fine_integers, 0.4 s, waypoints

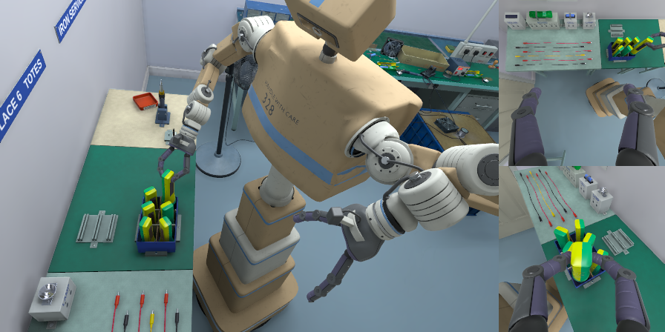R 350 -176 240, 63 43 -64, 57 -82 0, 23, tips 0 -21 145, 0 19 145. L 279 339 566, 42 -27 -87, -44 -90 7, 126, tips 0 75 146, 0 -74 147. Base. Camera 576 455 1076, -45 -50 -74, -84 51 17
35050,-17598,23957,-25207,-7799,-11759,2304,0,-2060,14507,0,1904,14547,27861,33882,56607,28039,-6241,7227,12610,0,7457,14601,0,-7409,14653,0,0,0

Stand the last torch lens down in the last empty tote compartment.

35169,-17532,19825,-25269,-7801,-11629,841,0,443,13364,0,-1607,12738,27857,33895,56606,28043,-6245,7244,12610,0,7458,14600,0,-7410,14652,-4,-4,-5
